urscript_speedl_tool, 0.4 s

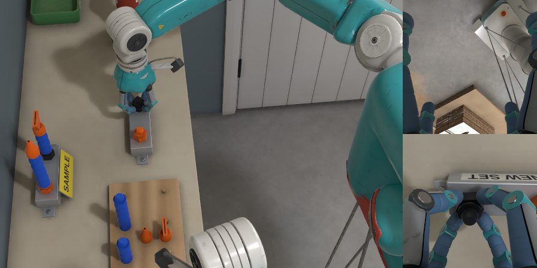R -135 1065 857, 1 100 0, -62 1 -79, 24, tips 0 -19 123, 18 0 124, 0 19 124, -18 0 123. L 28 858 304, 0 100 0, -25 0 97, 126, tips 0 73 123, 73 0 123, 0 -73 123, -73 0 123. Base. Camera 1965, 0 81 59, 100 0 0

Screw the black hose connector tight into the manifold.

speedl(in_tool([-0.002, 0.002, -0.001, 0.00, -0.01, -1.35]), a=5) # right
rq_move(184) # right
set_thumb([0.000, -0.015, 0.001]) # right
set_index([0.015, 0.000, 0.001]) # right
set_middle([0.000, 0.015, 0.001]) # right
set_ring([-0.015, 0.000, 0.001]) # right
speedl(in_tool([0.000, 0.000, 0.000, 0.00, 0.00, 0.00]), a=5) # left
rq_move(0) # left
set_thumb([0.000, 0.000, 0.000]) # left
set_index([0.000, 0.000, 0.000]) # left
set_middle([0.000, 0.000, 0.000]) # left
set_ring([0.000, 0.000, 0.000]) # left
set_base([0.000, 0.000, 0.000])
